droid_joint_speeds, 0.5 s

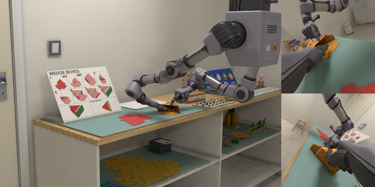R joints 9 -2 104 46 -87 -58, 488 -103 841, 12 27 -95, 38 88 30, 0, tips 33 78 94, 27 115 119, 5 40 64, -11 37 59, -27 36 54. L joints 54 -8 24 39 -92 -102, 553 60 786, -13 -11 -99, 29 95 -15, 29, tips 56 -104 74, 30 -143 97, 5 -152 103, -20 -144 98, -44 -122 85. Torso joints 453. Base. Camera -736 1781 1297, 62 -77 -17, -78 -63 0

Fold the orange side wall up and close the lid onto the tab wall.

[0.00, 0.00, -0.01, 0.00, 0.00, 0.00, 1.00, 0.000, 0.000, 0.000, 0.000, -0.007, 0.003, 0.000, 0.000, 0.000, 0.000, 0.000, 0.000, 0.000, 0.000, 0.000, -0.34, 0.13, 0.65, 0.21, -0.10, 0.13, 0.71, 0.000, 0.000, 0.000, 0.000, 0.000, 0.000, 0.000, -0.003, -0.003, 0.000, 0.000, 0.000, 0.000, 0.000, 0.000, 0.001, 0.000, 0.000, 0.000]
